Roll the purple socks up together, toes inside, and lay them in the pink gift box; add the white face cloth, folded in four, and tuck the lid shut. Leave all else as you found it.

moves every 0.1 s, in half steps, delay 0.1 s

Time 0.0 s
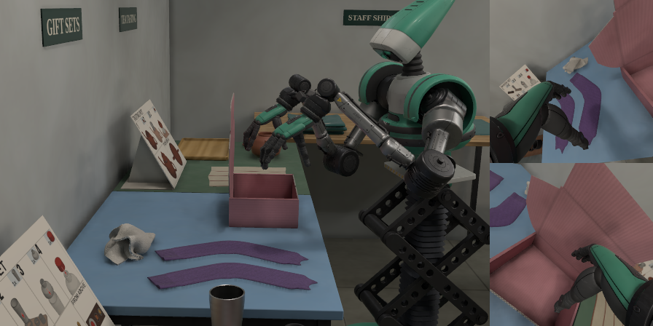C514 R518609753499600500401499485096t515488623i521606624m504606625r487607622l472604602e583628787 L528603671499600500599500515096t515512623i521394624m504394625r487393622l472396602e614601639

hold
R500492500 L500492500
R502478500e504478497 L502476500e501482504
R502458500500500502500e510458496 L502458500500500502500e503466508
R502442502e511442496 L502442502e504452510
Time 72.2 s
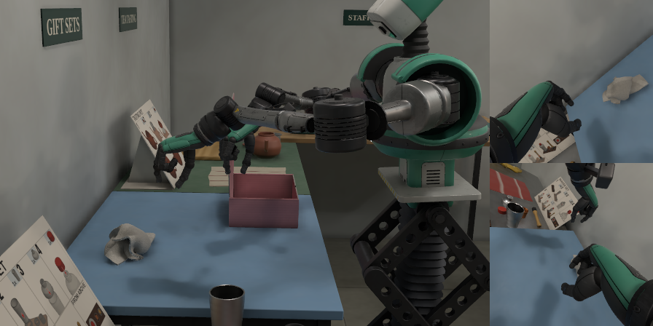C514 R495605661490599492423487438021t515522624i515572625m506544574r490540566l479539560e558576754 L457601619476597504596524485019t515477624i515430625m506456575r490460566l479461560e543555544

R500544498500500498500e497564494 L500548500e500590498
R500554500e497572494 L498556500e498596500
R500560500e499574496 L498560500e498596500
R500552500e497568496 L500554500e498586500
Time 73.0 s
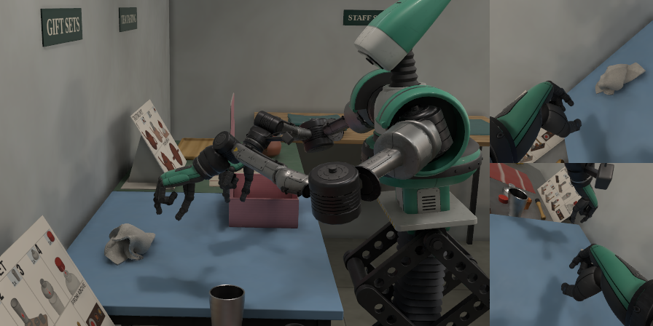C514 R494625661491599491423487438021t515522624i515572625m506544574r490540566l479539560e557600753 L456621619477597504596523485019t515477624i515430625m506456575r490460566l479461560e543587544

R500544500e492558499 L500544502e494570501
R500546500e491560497 L502544500e494574501
R502542498e489562498 L500542500e494572501
R502542500e491562497 L500542500e494574503
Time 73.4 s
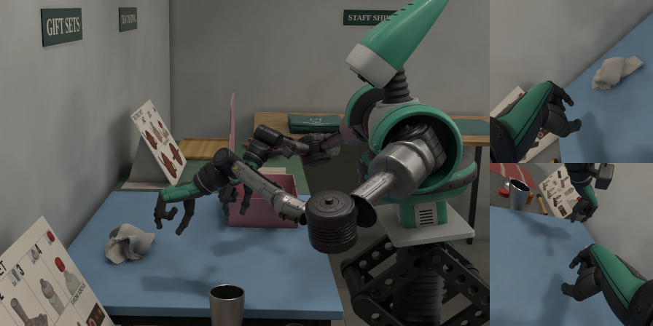C514 R494634661491599491423487438021t515522624i515572625m506544574r490540566l479539560e556612752 L457631619477597504596523485019t515477624i515430625m506456575r490460566l479461560e542601545

R500540500e489560498 L500540502e493574505
R500538500e489562498 L502538502e493578505
R500530500e485562496 L502528502e491576508
R502518500e485552495 L502516500e492566510
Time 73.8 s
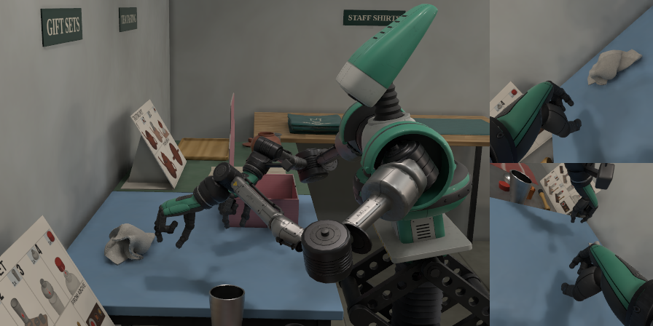C514 R494642661491599491423487438021t515522624i515572625m506544574r490540566l479539560e554625752 L457639619477597504596523485019t515477624i515430625m506456575r490460566l479461560e540617545

R502504500500498502500e491528495 L500502500498500502500e496542511
Re499508496 Le501516508
hold
hold
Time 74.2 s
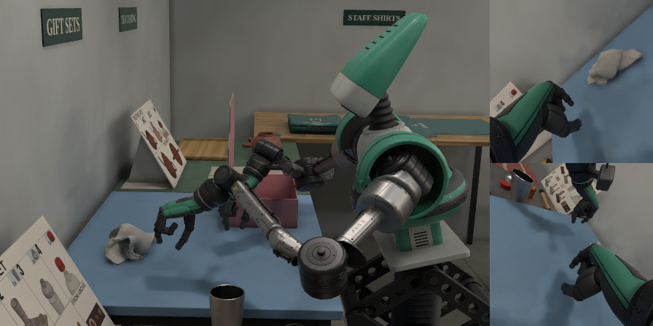C514 R495643661490599491423487437021t515522624i515572625m506544574r490540566l479539560e552632751 L457639619476597504596525485019t515477624i515430625m506456575r490460566l479461560e539626547

hold
hold
hold
L464508512509488492500
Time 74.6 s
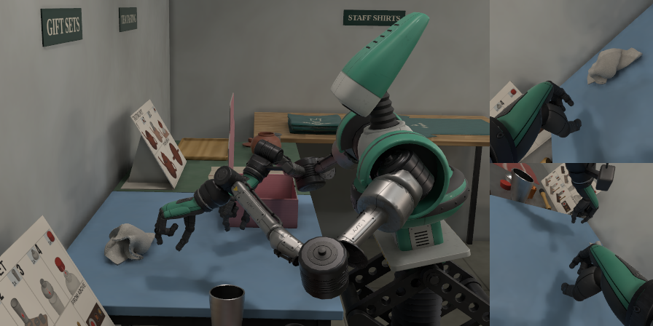C514 R495643661490599491423487437021t515522624i515572625m506544574r490540566l479539560e553632751 L457640619476597503596524485019t515477624i515430625m506456575r490460566l479461560e540626547

L427514523516474485500
L404520531519468480500
L402520529517466483500
L404518529517466483500
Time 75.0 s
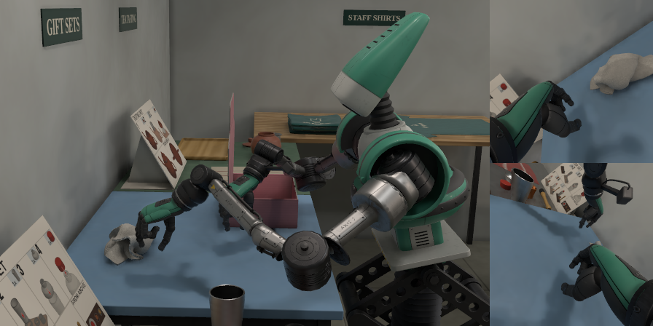C514 R495643661490599491423487437021t515522624i515572625m506544574r490540566l479539560e553632751 L443642623485598510599515503019t515477624i515430625m506456575r490460566l479461560e532627557

L409516528518466485500
L440510518512478490500
R500500500
L498500498500498502500
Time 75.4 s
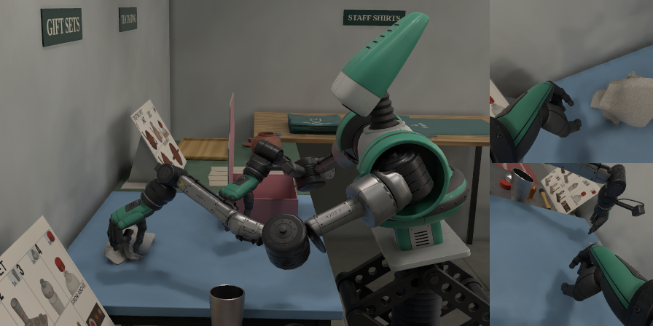C514 R495643661490599491423487437021t515522624i515572625m506544574r490540566l479539560e553632751 L428645628492598518598504521019t515477624i515430625m506456575r490460566l479461560e523623575

L502500500
hold
L492508512
L477520530500504498500
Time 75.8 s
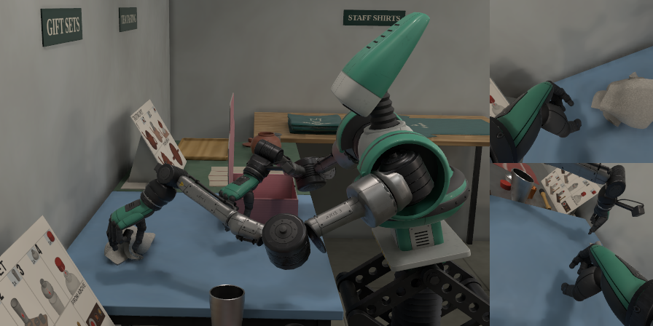C514 R495643661490599491423487437021t515522624i515572625m506544574r490540566l479539560e553632751 L428645628491598518597505522019t515477624i515430625m506456575r490460566l479461560e523623575

L465530547500506498500
L464534551502508498500
L471538542502506498500
L482544527
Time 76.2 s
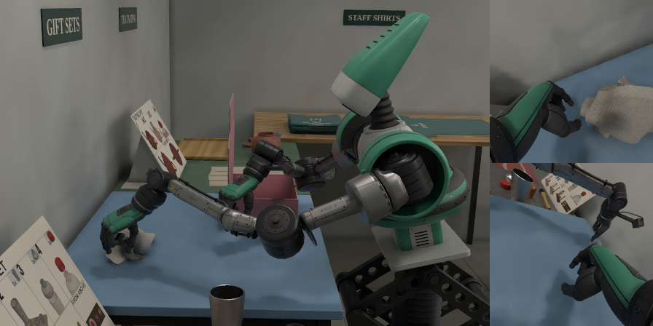C514 R495643661490599491423487437021t515522624i515572625m506544574r490540566l479539560e553632751 L422651637494598519598502518019t515477624i515430625m506456575r490460566l479461560e520621584

L492538514500500498500
L499524504
L500506502
L502502500
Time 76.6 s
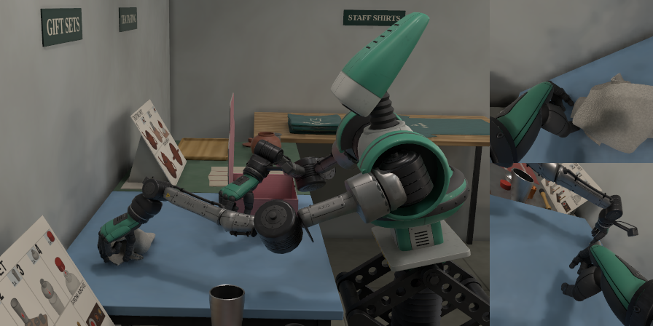C514 R495643661490599491423487437021t515522624i515572625m506544574r490540566l479539560e553632751 L420658640496598519599501517019t515477624i515430625m506456575r490460566l479461560e520620590

L500502500
L500504500
hold
hold
